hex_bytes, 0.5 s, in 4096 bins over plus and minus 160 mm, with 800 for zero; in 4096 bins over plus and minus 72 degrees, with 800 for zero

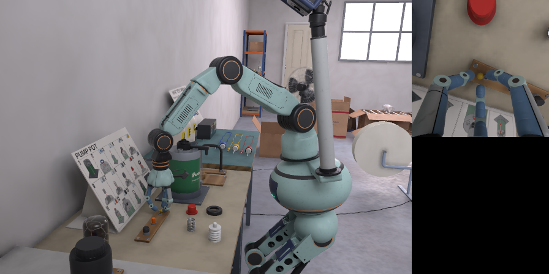R -153 548 1164, 0 100 0, -28 0 -96, 26, tips 0 -21 147, 18 10 147, -18 10 147. Base. Camera 582, 0 24 97, 100 -2 0

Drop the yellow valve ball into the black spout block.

801801899800800800D07800800800800800800800800800800800800
